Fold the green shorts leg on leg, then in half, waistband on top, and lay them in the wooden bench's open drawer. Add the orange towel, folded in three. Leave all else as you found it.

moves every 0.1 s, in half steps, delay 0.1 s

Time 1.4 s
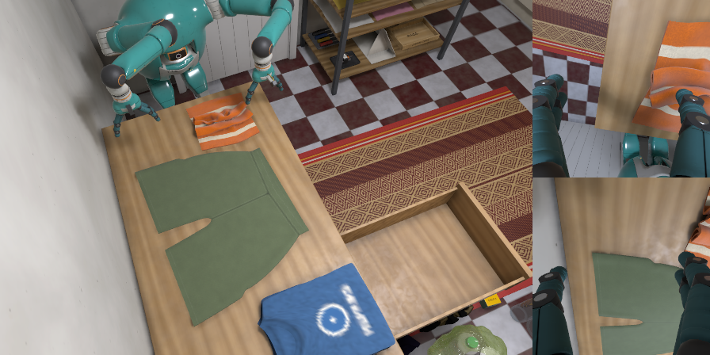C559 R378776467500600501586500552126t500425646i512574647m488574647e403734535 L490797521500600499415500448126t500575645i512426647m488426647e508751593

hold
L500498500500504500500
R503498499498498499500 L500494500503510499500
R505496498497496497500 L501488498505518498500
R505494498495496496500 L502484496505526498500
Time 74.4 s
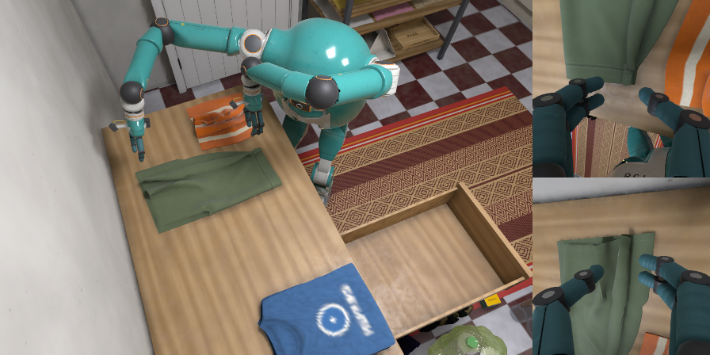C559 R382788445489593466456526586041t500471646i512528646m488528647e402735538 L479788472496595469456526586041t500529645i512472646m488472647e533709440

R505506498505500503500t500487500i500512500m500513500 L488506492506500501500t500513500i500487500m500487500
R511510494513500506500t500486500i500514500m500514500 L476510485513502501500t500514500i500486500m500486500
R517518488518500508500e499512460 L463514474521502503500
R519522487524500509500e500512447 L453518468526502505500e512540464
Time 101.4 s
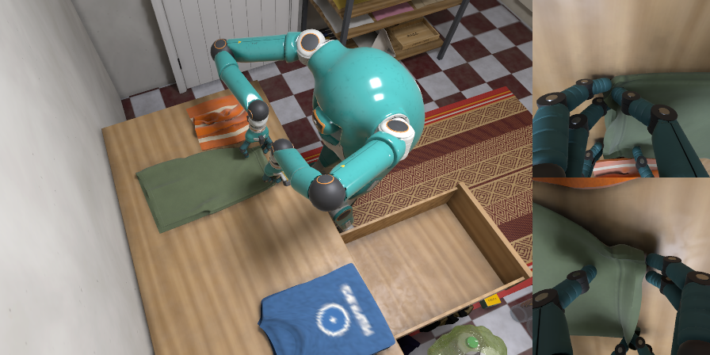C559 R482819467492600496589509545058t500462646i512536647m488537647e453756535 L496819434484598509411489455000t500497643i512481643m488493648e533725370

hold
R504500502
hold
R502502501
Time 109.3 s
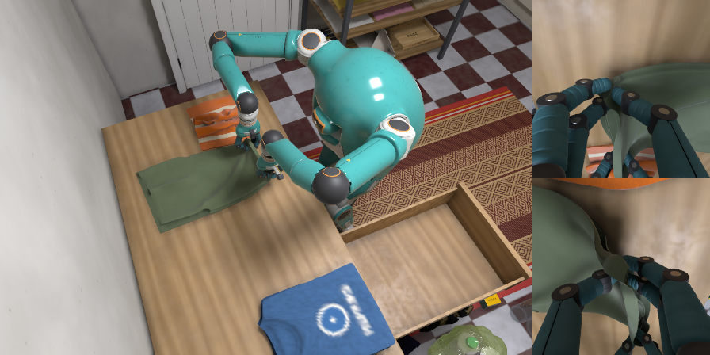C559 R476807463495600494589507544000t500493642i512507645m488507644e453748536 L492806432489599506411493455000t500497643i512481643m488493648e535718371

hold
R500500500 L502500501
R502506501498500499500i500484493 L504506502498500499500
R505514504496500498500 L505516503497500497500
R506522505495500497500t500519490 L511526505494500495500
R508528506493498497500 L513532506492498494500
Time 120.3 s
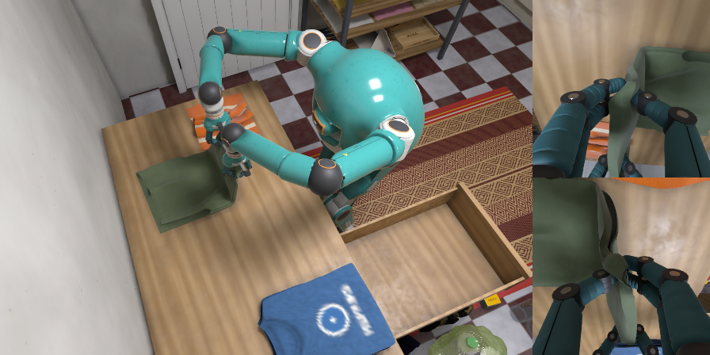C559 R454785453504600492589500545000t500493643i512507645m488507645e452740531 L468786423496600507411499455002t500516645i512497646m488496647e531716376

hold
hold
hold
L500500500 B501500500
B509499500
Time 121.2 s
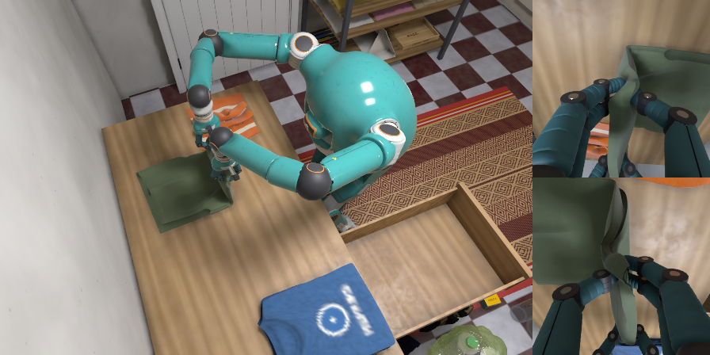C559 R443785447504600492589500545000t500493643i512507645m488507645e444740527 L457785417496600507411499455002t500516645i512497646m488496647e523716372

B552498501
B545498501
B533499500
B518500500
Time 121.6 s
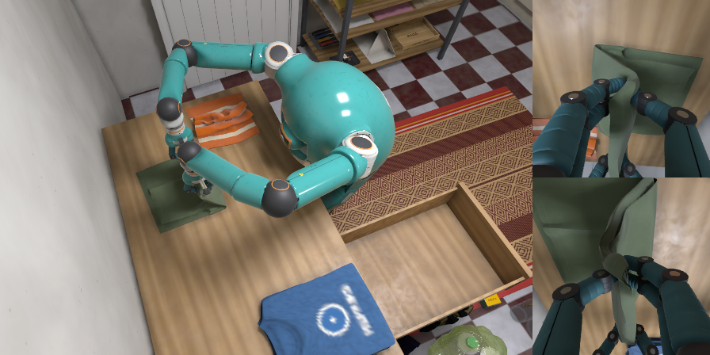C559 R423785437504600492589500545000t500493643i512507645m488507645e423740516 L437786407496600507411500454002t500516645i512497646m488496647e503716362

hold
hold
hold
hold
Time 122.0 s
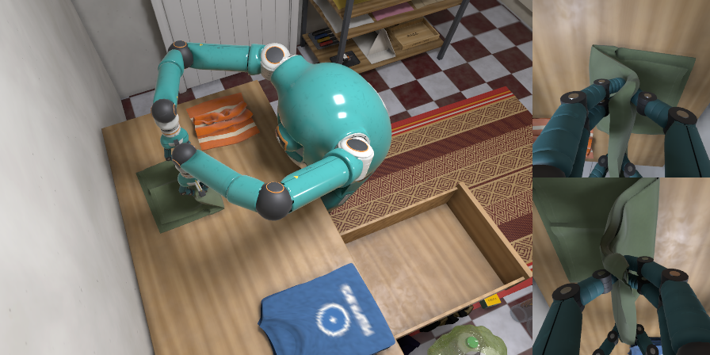C559 R422785436504600492589500545000t500493643i512507645m488507645e419740514 L436785406496600507411499454002t500516645i512497646m488496647e499716360

hold
hold
hold
hold
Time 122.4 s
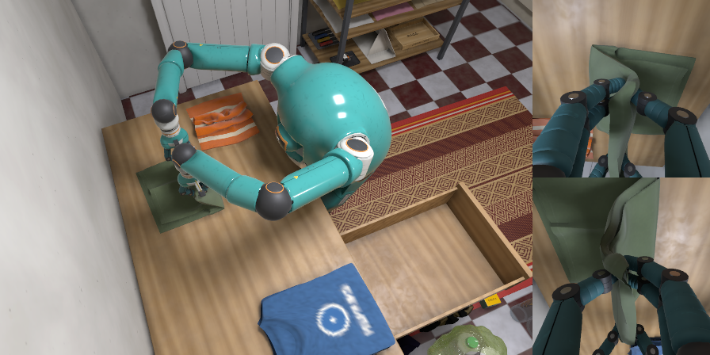C559 R421785436504600492589500545000t500493643i512507645m488507645e420740514 L435785406496600507411500454002t500516645i512497646m488496647e499716360

hold
R493504497 L493504497
R485508493 L485508493
R476514489501500498500 L476514489501500498500
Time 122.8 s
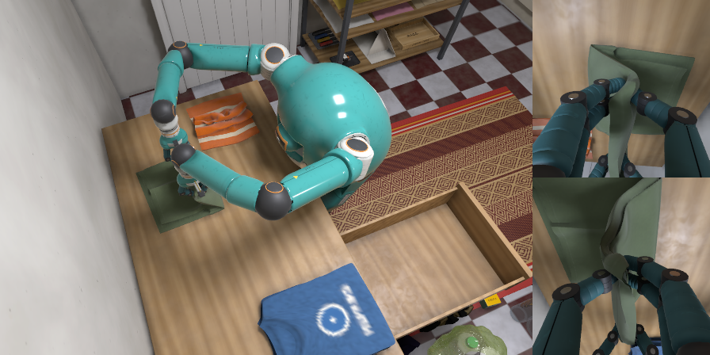C559 R420786435504600492589500545000t500493643i512507645m488507645e420740514 L434786405496600507411500454002t500516645i512497646m488496647e499716360

R469518486 L469518486
R467520485501500498500 L468520488501502498500
R469522486 L468520488
R468522488 L470522488503500499500t500475487
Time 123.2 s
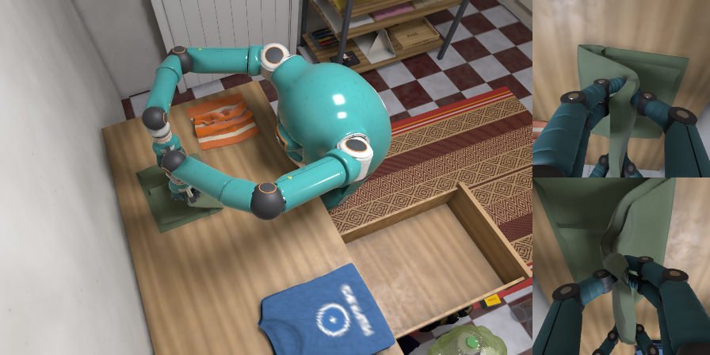C559 R414790432506600493589498545000t500493643i512507645m488507645e419742510 L428790403498600508411501455002t500516645i512497646m488496647e495721362

R471524487501500498500 L471524487
R471526487 L471524487
R471526487 L471526487501500498500
R472526489 L472526489
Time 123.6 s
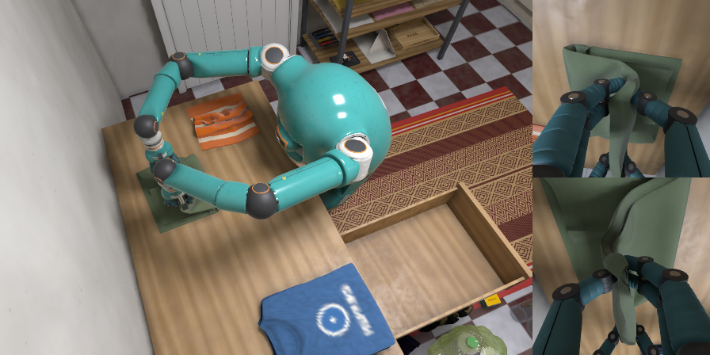C559 R407795429507600493589497545000t500493643i512507645m488507645e419745506 L421795400499600509411503455002t500516645i512497646m488496647e491726365

R472526489 L474528490499500502500
R475528488 L474528490
R476530489 L476528489
R476532491500500504500 L476530489499500502500
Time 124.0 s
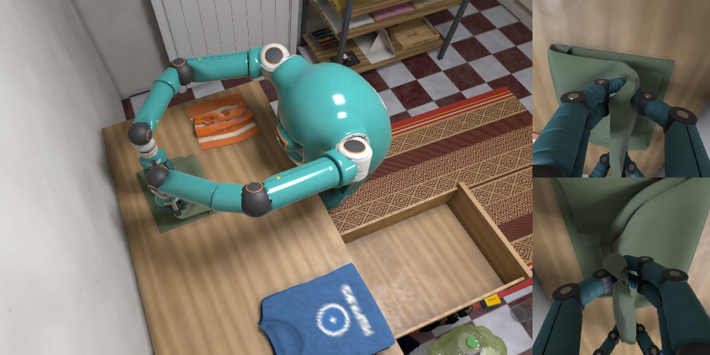C559 R401801427507600493589497545000t500493643i512507645m488507645e420748502 L415801397499600509411503455002t500516645i512497646m488496647e487732369

R476530491 L476530491498500504500
R478530490 L477532492
R477532492499500502500 L480532491
R479534493 L480534491499500502500
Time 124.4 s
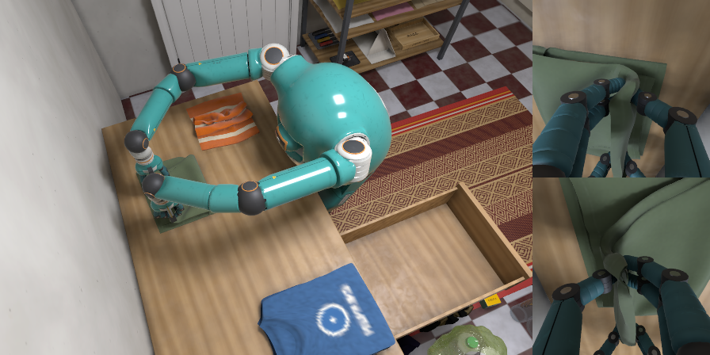C559 R396808425505600493589498545000t500493643i512507645m488507645e420751498 L410808395498600508411502455002t500516645i512497646m488496647e484738373

R481534493498500504500 L479532493498500504500
R485528495 L485526495
R489518495 L491518496499500502500
R495508497 L495508497
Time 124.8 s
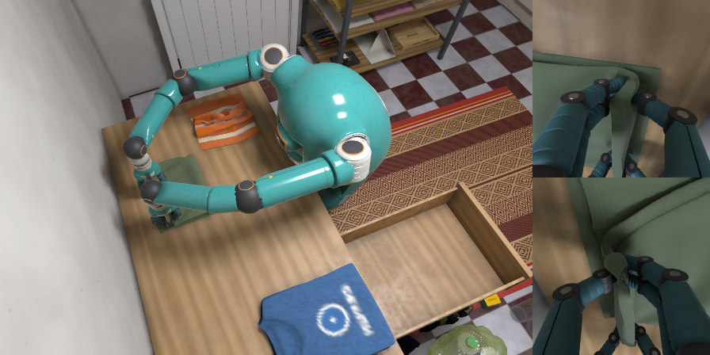C559 R392815423504600492589500545000t500493643i512507645m488507645e421754496 L407815394496600508411500455002t500516645i512497646m488496647e482744377

hold
hold
hold
R498500499499500502500i500484492 L498500499499500502500i500518490m500520489
R498500499498500504500t500508495i500494496m500495497 L498500499498500504500t500485493i500507495m500508494
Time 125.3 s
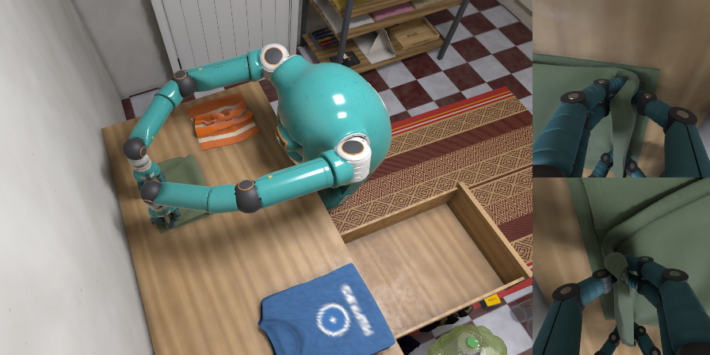C559 R392816423504600492589500545000t500493643i512507645m488507645e421755495 L406815394496600508411500455002t500516645i512497646m488496647e482744378

R500500500497500507500t500487501i500514501m500514501 L500498500497500507500t500505499i500484500m500486500
R501498498496500509500t500472503i500523502m500527502 L500498500494500508500t500520501i500469501m500470500
R501498498496500509500t500469503i500527501m500527502 L500498500494500508500t500523501i500470501m500471500
R501500498496500509500t500479502m500520501 L499498502496500509500t500519501i500477500m500477500
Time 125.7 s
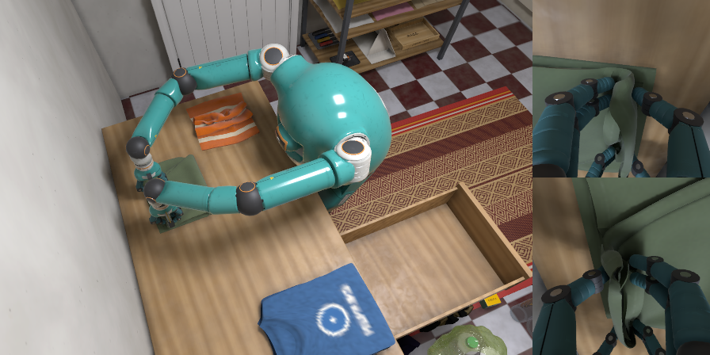C559 R392815422498599490589506545030t500476645i512522647m488523646e421755497 L406815393491599504411493455031t500526645i512478647m488478647e483742375

R501500498496500509500t500492500i500510500m500509500 L500498500496500509500t500507500i500491500m500490500
R501498498496500509500 L500498500496500509500t500501500i500497500m500497500
R501498498496500509500i500501500m500501500 L499498502496500509500
R500498500496502509500 L500496500494500508500
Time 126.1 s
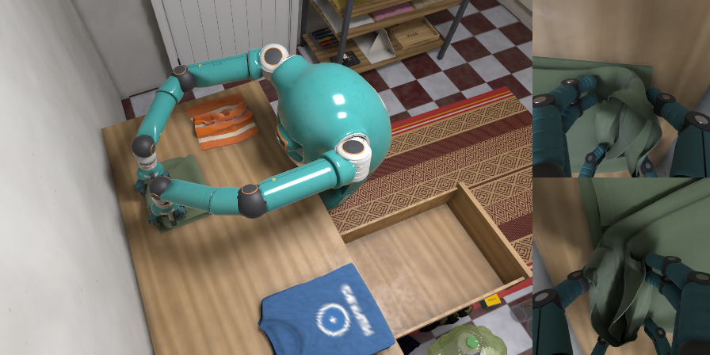C559 R391815422491599487588514545056t500462646i512536647m488535646e420755500 L406815394484599501412486455057t500538646i512463647m488464647e485740372

R500498500496500509500m500501500 L500496500495500506500
R501498498496500509500 L499498502497500507500
R501498498496500509500 L500500500496500509500
R501498498496500509500 L498498499496500509500
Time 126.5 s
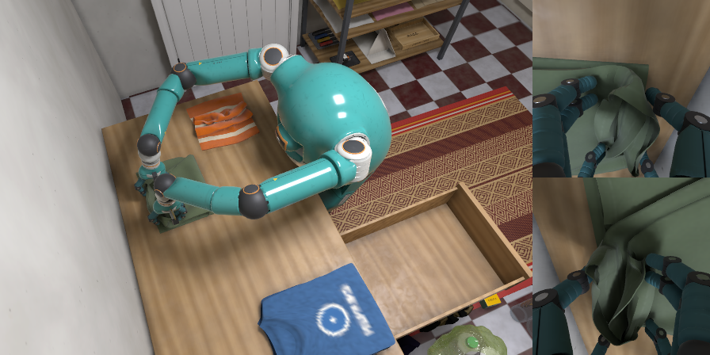C559 R391815422484597483587522544057t500462646i512536646m488536646e420754503 L405814394478597497413479456057t500538646i512463647m488464647e486737370

R501500498497500507500 L500498500494500508500
R501500498496500509500 L499498502494500508500
R501498498496500509500 L499498502496500509500
R501498498496500509500 L500498500496500509500e505480498
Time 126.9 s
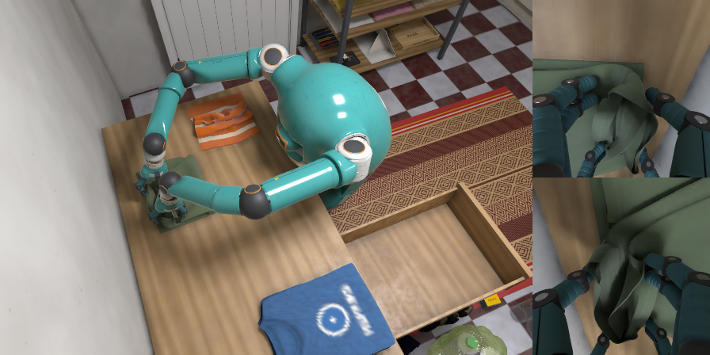C559 R391814421477595480586529543057t500462646i512536646m488536646e420754506 L405813394471595494414471457057t500538646i512463647m488464647e487735369

R498500499497500507500 L501498498497500507500e502482501
R498500499497500505500 L500498500496500505500e502492501
hold
L500500500500500500500
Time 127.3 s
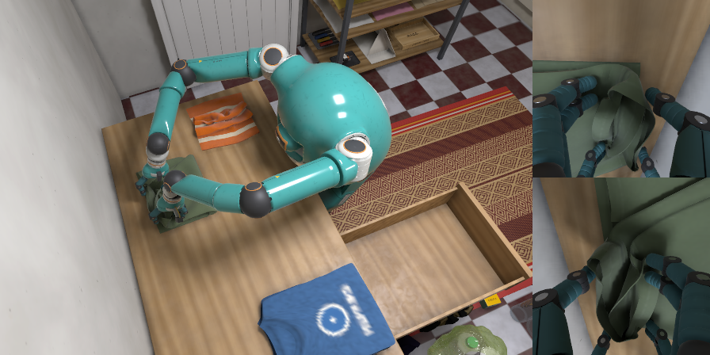C559 R391814421473594478584534542057t500462646i512536646m488536646e420754507 L405813394466594491416465458057t500538646i512463647m488464647e488732368

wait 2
L500500500
hold
Rt500493500i500508500m500508500 Lt500508500i500493500m500492500
R500498500498500504500 L497500501498500504500
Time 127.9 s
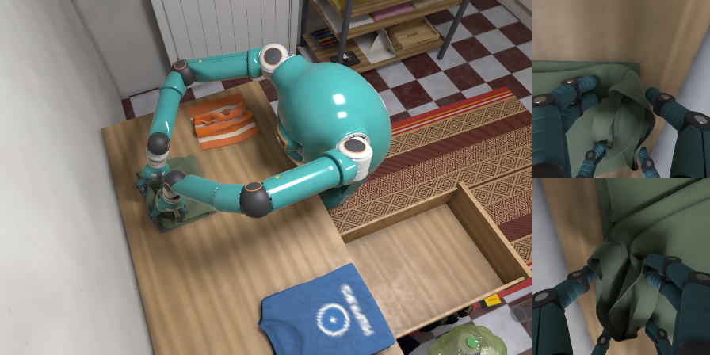C559 R391814421473594478584534542057t500462646i512537646m488536646e420754507 L405813394466594491416466458057t500538646i512463647m488464647e488732368

R498498499497500505500t500494500 L495500502497498507500
R497498497496500509500t500497500 L493498501496498509500i500497500
R494498493495500511500 L488498501496500509500m500499500
R490498493495500511500 L486498498495500511500
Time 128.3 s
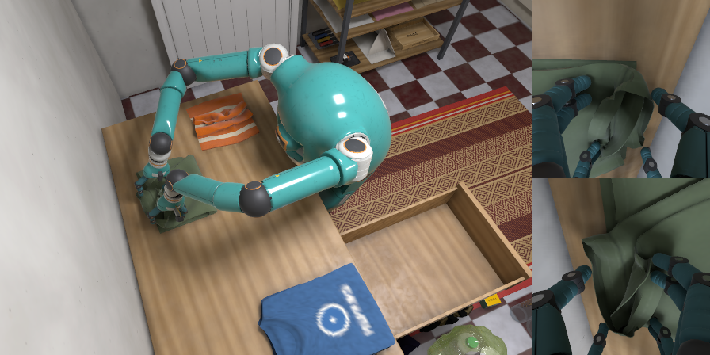C559 R391813420468592476582540541071t500455646i512544646m488543646e420754508 L403813394462592488418460458072t500545646i512457647m488456647e488731369

R488498492494500508500 L484498497495500511500
R487498494497500507500 L483498494494500508500
R485498493497500507500 L483498494495500506500
R484498491497500507500 L483498494497500505500
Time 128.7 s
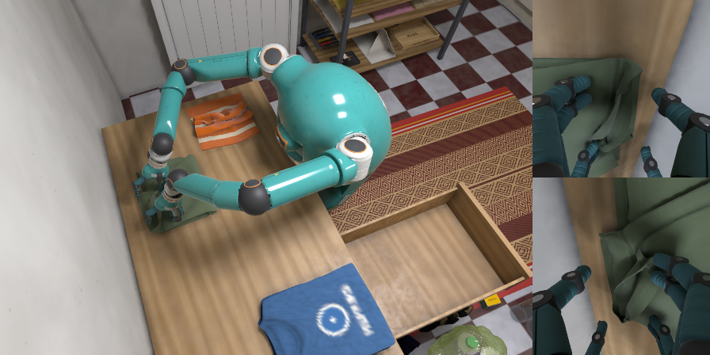C559 R388813419462589473579546540072t500455646i512544646m488543646e420755508 L400812393455588485421453460072t500545646i512456647m488456647e487731370

R484498491 L484500492498500504500
R484498491498500504500 L484500492498500504500
R484498491498500504500 L485498493498500504500
R484498492498500504500 L485498493498500504500
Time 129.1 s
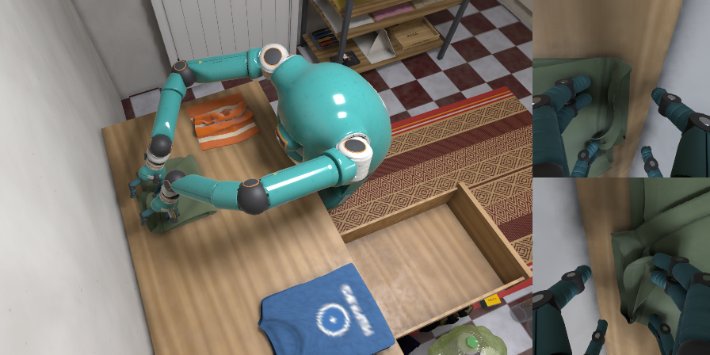C559 R384812417459587472578549539072t500455646i512544646m488543646e420755507 L396812391453587483423450461072t500545646i512456647m488456647e486732371

R484498492498500504500 L484498492498500504500
R484500491498500504500i500499500 L484500492498500504500
R486500492498500504500 L487500494
R489500495 L489500495499500502500
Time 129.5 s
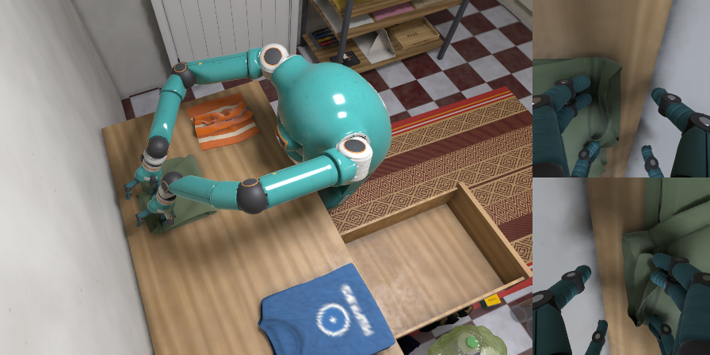C559 R381812415457585471576552538072t500455646i512544646m488543646e420756505 L393812390451585482424448461072t500545646i512456647m488456647e485734372

R493500497499500502500
R496500498 L496500498499500502500
Ri500500501
hold
